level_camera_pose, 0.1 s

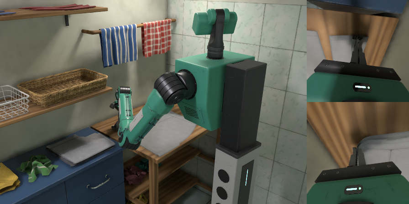R 91 818 1991, -21 96 20, 62 29 -73, 5. L -215 821 1702, -18 97 18, -63 -25 73, 2. Base. Camera 894, 0 38 92, 100 0 0
R523705748479596520562529427005 L446705675482597518437475573002 B500500500

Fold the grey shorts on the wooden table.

R526701745475594523561534428004 L450699672479595521438470572002
